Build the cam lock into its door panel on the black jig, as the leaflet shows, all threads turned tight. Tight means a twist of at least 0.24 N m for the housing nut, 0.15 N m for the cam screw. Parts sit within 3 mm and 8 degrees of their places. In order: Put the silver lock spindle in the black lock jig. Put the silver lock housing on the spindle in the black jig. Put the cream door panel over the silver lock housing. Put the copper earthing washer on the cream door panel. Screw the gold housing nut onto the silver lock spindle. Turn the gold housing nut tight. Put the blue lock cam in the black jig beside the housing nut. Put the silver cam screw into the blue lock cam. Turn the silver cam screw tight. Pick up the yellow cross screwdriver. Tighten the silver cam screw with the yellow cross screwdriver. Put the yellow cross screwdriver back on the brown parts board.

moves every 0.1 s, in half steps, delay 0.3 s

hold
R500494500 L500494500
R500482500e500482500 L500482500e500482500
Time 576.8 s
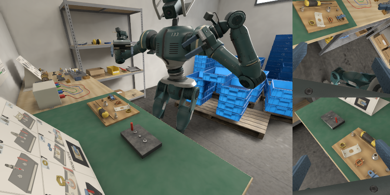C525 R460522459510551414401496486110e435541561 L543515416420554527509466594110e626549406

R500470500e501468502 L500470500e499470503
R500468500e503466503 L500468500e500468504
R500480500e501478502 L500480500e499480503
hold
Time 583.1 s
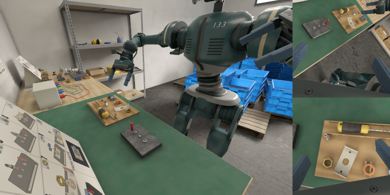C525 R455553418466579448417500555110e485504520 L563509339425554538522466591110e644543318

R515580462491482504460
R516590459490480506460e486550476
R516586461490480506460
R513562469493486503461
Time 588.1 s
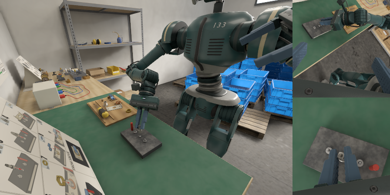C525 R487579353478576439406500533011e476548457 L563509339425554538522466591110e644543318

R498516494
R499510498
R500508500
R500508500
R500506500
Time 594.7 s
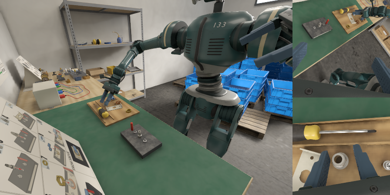C525 R428587428456575451425500567040e482515516 L563509339425554538522466591110e644543318

R504482516498472501500
R505488522496466500500
R505490522494466500500
R504494520494466502500
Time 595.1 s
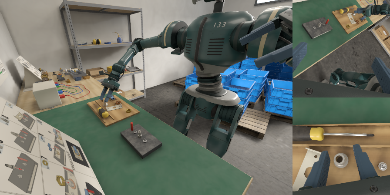C525 R428581430461574446419500559040e483510518 L563509339425554538522466591110e644543318

R503500518496468502500
R505498517496468500500
R506498519494466500500
R506498526492456501500
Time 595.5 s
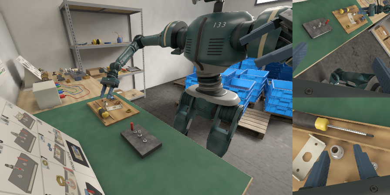C525 R428580434471572437409500541040e485506520 L563509339425554538522466591110e644543318

R507498532491448499500
R505496528491454499500
R504496520494468500500
R503498512496482502500
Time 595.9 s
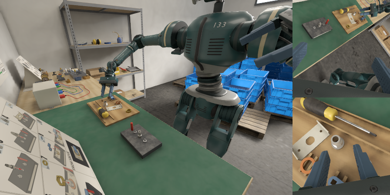C525 R429579439490570429401500515040e485506520 L563509339425554538522466591110e644543318

hold
hold
hold
R502502495502510499500
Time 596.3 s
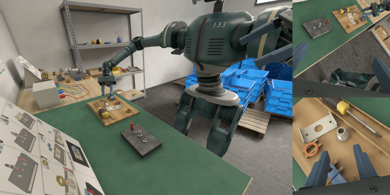C525 R430579443504567426400500494040e484509519 L563509339425554538522466591110e644543318

R504502488504524500500
R505504481507540501500
R506504478509550501500
R505502481508546499500
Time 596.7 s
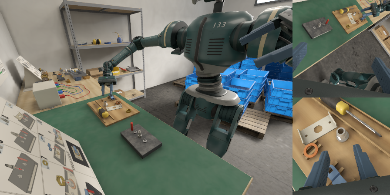C525 R430579442499568427400500502040e485507520 L563509339425554538522466591110e644543318

R503500486506534498500
R501502491504528498500
R501502493504528498500
R503502490504528500500
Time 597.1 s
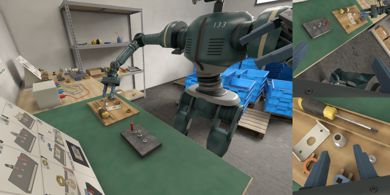C525 R431580438479571433405500530040e486503521 L563509339425554538522466591110e644543318

R502502488504528500500
R499502487504528498500
R497502488504530498500
R497502488502530499500
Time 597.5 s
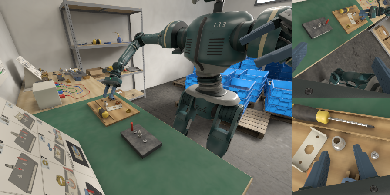C525 R432580435466573441413500549040e486503522 L563509339425554538522466591110e644543318

R491512482502522499500
R481524475502512499500
R479530474500506500500
R480526478
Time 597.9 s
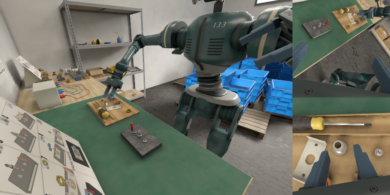C525 R432582432457575449424500565040e485508520 L563509339425554538522466591110e644543318

R488514486501500502500e490516487
hold
hold
hold
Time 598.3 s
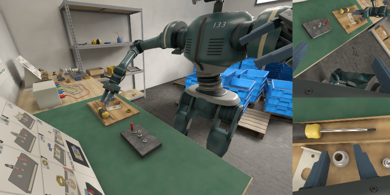C525 R428587428456575451425500567040e482515516 L563509339425554538522466591110e644543318

R501482502
R501466502500498500500
R501470508498486501500
R502482516497472499500
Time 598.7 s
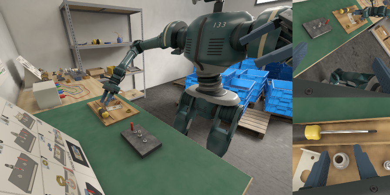C525 R428586428456575451425500566040e482514516 L563509339425554538522466591110e644543318

R503488523496466500500
R504490520494466500500
R504496520496466502500
R504498520496468502500
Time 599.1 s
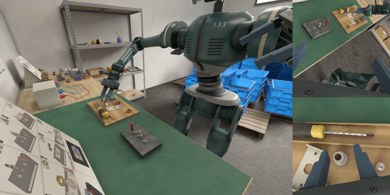C525 R428581430462574444417500556040e483510518 L563509339425554538522466591110e644543318

R505500517494468500500
R506498519494466500500
R506498526494458500500
R507496532492450501500
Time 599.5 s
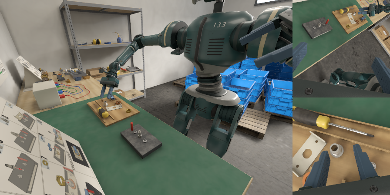C525 R428580435475572435407500536040e485506520 L563509339425554538522466591110e644543318

R505496528489454500500
R505498522491466499500
R503500512496482500500
R502500504500492500500
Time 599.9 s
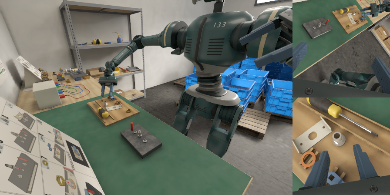C525 R429579441498568427400500503040e484508519 L563509339425554538522466591110e644543318

hold
hold
R500500496503510501500
R503502490503522501500
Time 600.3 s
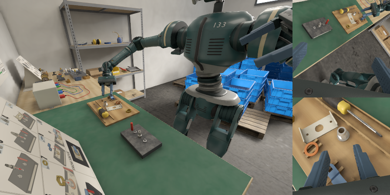C525 R430579443505567426400500494040e484509518 L563509339425554538522466591110e644543318

R505502485504536500500
R506504482506546500500
R506502482506542500500
R504502488504534500500
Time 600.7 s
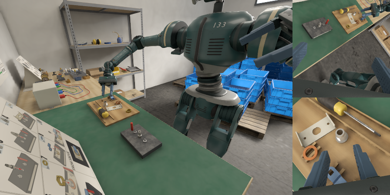C525 R430579441494568427400500509040e485506520 L563509339425554538522466591110e644543318

R501500491504528500500
R503502490504528498500
R503502490504528498500
R501502491504526498500
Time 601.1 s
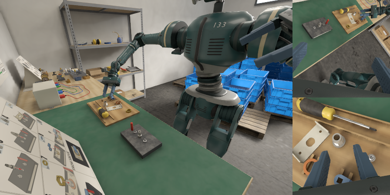C525 R431580438475571434406499534040e487502522 L563509339425554538522466591110e644543318

R500500494504526498500
R501500493504526498500
R501498491503526501500
R500500489503528501500
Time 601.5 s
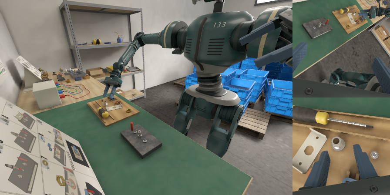C525 R432580436466572440413500549040e487502522 L563509339425554538522466591110e644543318

R498506486504538498500
R492512480504540498500
R483518475500526500500
R478524477500510500500
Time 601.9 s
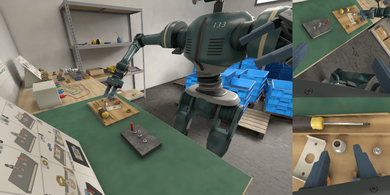C525 R433581434455575451427500568040e485506520 L563509339425554538522466591110e644543318

R477526481
R483520485
hold
hold
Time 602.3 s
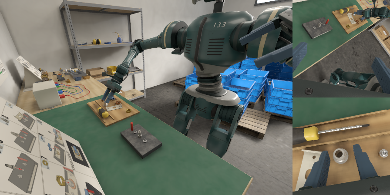C525 R428586429450575457435500576040e482516516 L563509339425554538522466591110e644543318

hold
R500486500
R501470502500498500500
R500466511498480501500
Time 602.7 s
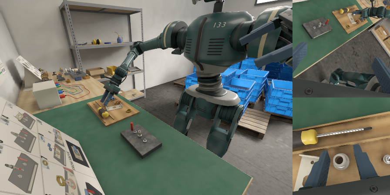C525 R428587428450575457435500576040e482517515 L563509339425554538522466591110e644543318

R502474521496462502500
R503486523496460502500
R504494516496466502500
R503500514496470502500
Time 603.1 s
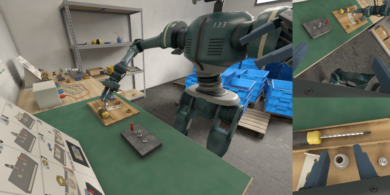C525 R428581429453574452428500570040e483513517 L563509339425554538522466591110e644543318

R504500516498470501500
R504500516497468499500
R506500515496468500500
R506498515494468500500
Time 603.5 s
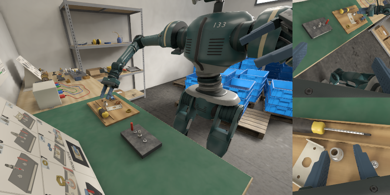C525 R428580433465572440414500551040e485506520 L563509339425554538522466591110e644543318

R504498516494468500500
R505498517494464500500
R507500523494456500500
R506498526494454500500
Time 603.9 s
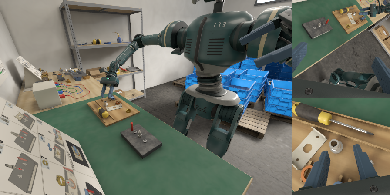C525 R428579437479571433405500530040e486505521 L563509339425554538522466591110e644543318

R505498522494464500500
R503498512496478502500
R502498506498490501500
R501500502
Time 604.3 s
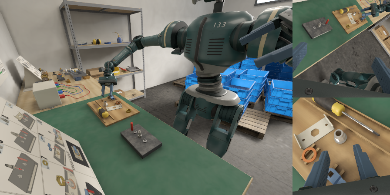C525 R429579442499568427400500501040e485507520 L563509339425554538522466591110e644543318

hold
hold
R500502496502510499500
R503502490504520500500
R504502483506536500500
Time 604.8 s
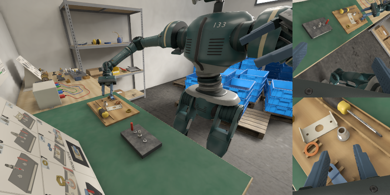C525 R430579443504567426400500494040e484509519 L563509339425554538522466591110e644543318

R503502481507546501500
R504502483504542500500
R504502488504532500500
R503502490504528498500
